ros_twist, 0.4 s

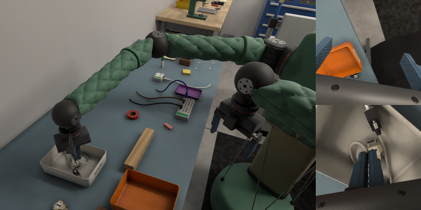R 992 -378 863, 0 0 -100, 99 -10 0, 4. L 641 -15 1077, 0 0 -100, 0 100 0, 110. Camera 1098 190 1535, -51 -61 -61, -80 59 8

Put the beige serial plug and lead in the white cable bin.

right_twist: {linear: {x: 0.000, y: -0.001, z: -0.042}, angular: {x: 0.02, y: 0.00, z: -1.27}}
right_gripper: {position: 0.000}
left_twist: {linear: {x: 0.000, y: 0.000, z: 0.000}, angular: {x: 0.00, y: 0.00, z: 0.00}}
left_gripper: {position: 0.110}
